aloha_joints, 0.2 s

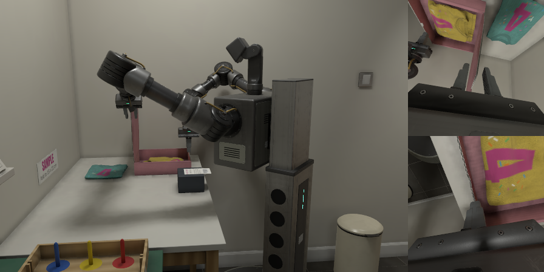R joints 118 13 -127 105 -54 18 -133, 513 -138 76, 0 0 -100, 74 67 0, 0. L joints 135 45 -118 111 -44 15 -62, 576 199 299, 43 -48 -76, 74 67 0, 30. Torso joints 596. Base. Camera -615 1251 534, 58 -79 -21, -80 -59 0
[2.350, 0.781, -2.061, 1.935, -0.763, 0.270, -1.076, 0.27, 2.052, 0.234, -2.222, 1.834, -0.948, 0.319, -2.326, 0.00, 0.596, 0.000, 0.000, 0.000]

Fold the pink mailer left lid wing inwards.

[2.350, 0.781, -2.060, 1.934, -0.763, 0.271, -1.075, 0.27, 2.051, 0.234, -2.223, 1.833, -0.948, 0.320, -2.327, 0.00, 0.596, 0.000, 0.000, 0.000]
